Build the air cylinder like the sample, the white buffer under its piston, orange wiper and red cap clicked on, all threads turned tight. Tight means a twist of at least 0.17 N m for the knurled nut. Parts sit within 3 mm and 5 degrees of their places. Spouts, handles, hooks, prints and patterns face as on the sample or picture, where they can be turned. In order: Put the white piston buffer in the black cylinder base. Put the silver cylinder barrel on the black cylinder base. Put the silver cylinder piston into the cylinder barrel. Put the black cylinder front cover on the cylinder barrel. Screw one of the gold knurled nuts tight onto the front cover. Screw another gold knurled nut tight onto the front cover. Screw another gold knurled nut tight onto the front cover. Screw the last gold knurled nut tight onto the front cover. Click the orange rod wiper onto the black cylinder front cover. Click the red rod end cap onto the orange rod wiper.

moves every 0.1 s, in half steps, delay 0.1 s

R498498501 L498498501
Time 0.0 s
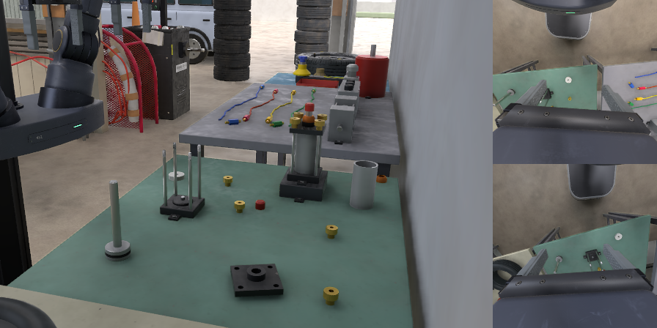C520 R399533505500600500542500591110e321467511 L423531576500600500542500591110e389466646

B502496500
B506487502
B512475503
B517464504
B522454505
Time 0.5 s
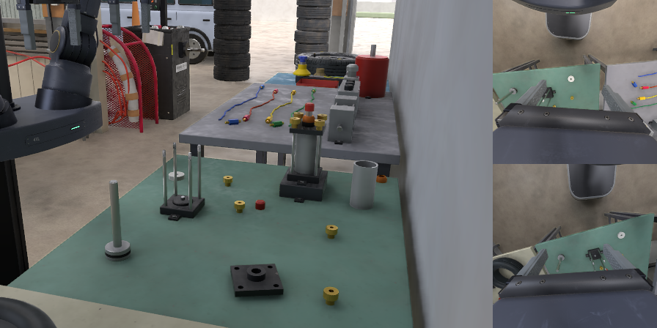C520 R399533498500600500542500591110e322467505 L423531569500600500542500591110e389466640

B525448507
B526445507
B526445507
B525447506
B521455505
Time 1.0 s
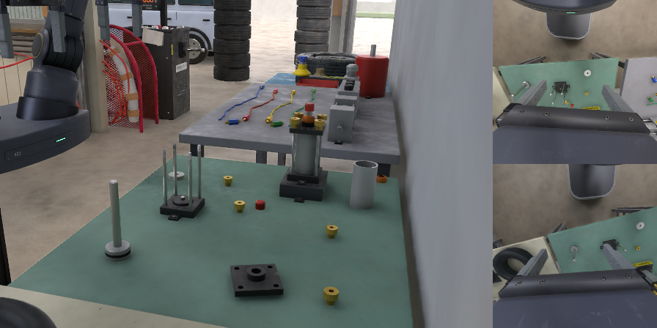C520 R402533467500600500540500592110e324467474 L424531538500600500539500592110e388466610

B518462504
L498500504 B512475503
B506487502
B505497501
B513502500
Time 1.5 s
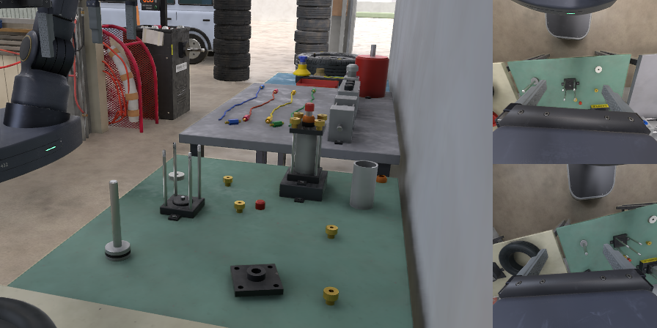C520 R404533451500600500539500592110e326467454 L425531523500600501538500592110e388466592

B526504500
B538506500
B549507500
B555508500
B560508501
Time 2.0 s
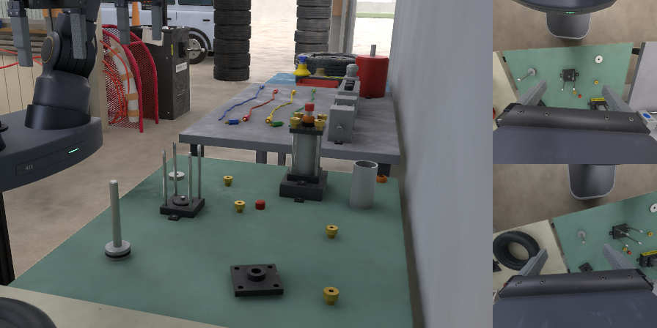C520 R425533446500600500539500592110e348467449 L446531518500600500538500592110e410466586

B561509501
B561509500
B557508500
B550507501
B540506501
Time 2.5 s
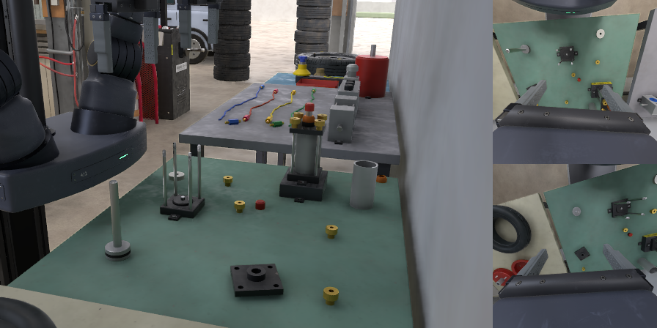C520 R457533439500600500538500592110e378467441 L478531510499600500538500592110e440466579

B529504500
R495498503 B516502500
hold
hold
hold
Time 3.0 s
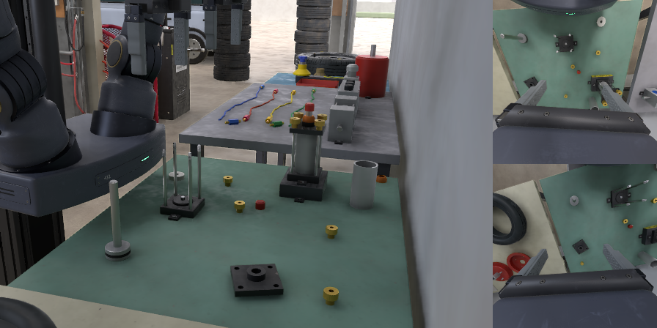C520 R464533437500600500538500592110e386467439 L485531509500600500538500592110e448466577

hold
hold
hold
hold
L492520511501500502500
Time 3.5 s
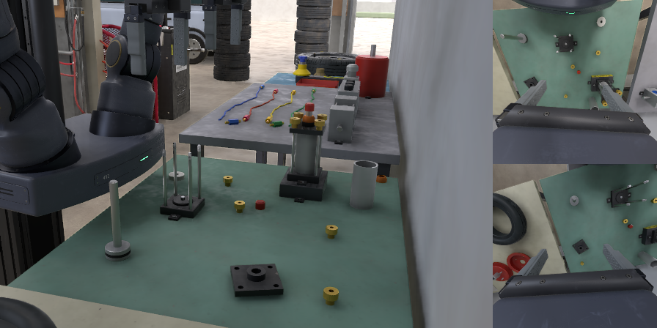C520 R464533437500600500538500592110e386467439 L485531508500600500538500592110e448466577

L489546525503500505500
L485576538507502517500
L481598547512504530460
L477608552517506539460
L476610555519506542460
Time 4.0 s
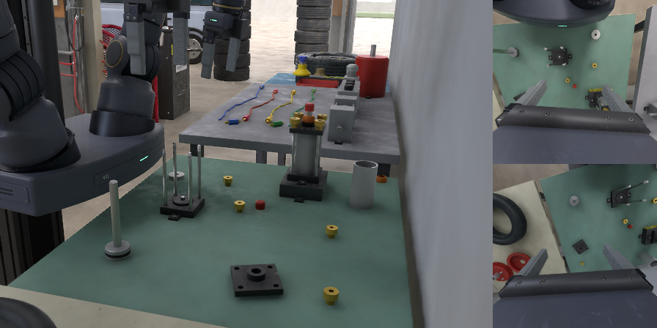C520 R464533437500600500538500592110e386467439 L481553518480597510541499591110e453467574

L476612555520506544500
L476610555520506544500
L475608553521504541461
L473610554521506541500
L470606553521506541500
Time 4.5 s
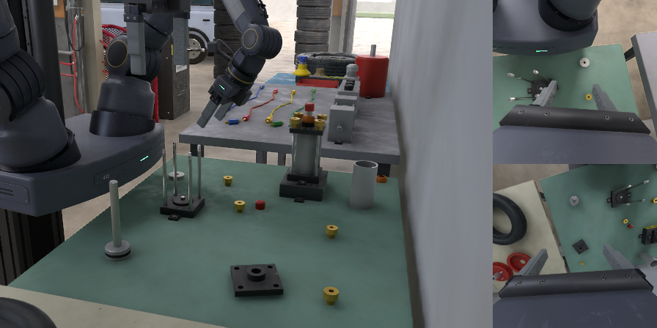C520 R464533437500600500538500592110e386467439 L475583533444578529546500589070e478480561

L464606555521506541500
L456602557519506533500
L446596555515504526500
L442582551508502514500
L442568544503500505500
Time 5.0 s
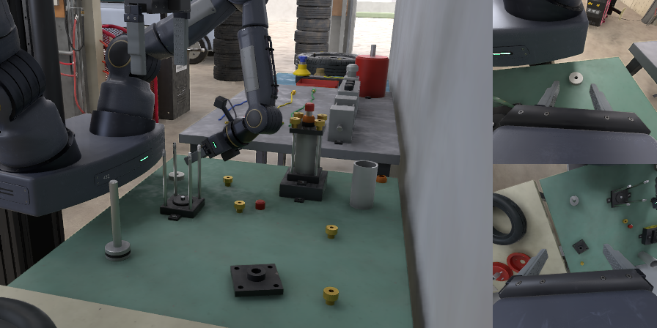C520 R464533437500600500538500592110e386467439 L464608546426554541549500587060e496502552

L455542530
L469524518
L484510509
hold
L500500500
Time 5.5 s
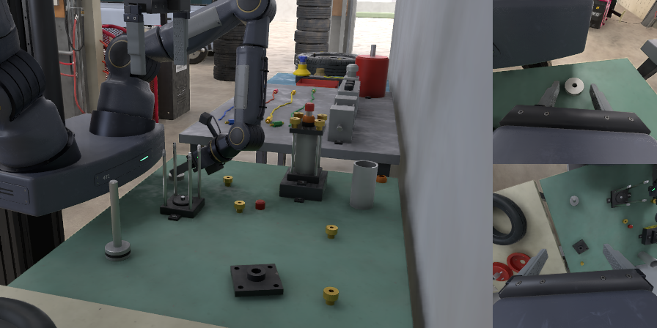C520 R464533437500600500538500592110e386467439 L455616552426553541549500587060e501511550

hold
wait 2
L490510506
L481520511
L483520510
L488514507
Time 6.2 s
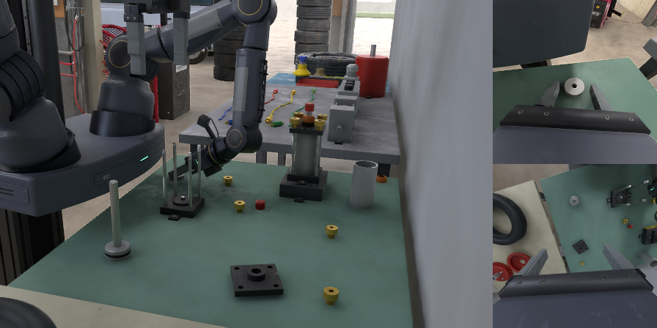C520 R464533437500600500538500592110e386467439 L453619553426553541549500587060e502513549

L491506505
hold
hold
L498500501502500499460
L498500501502500499460
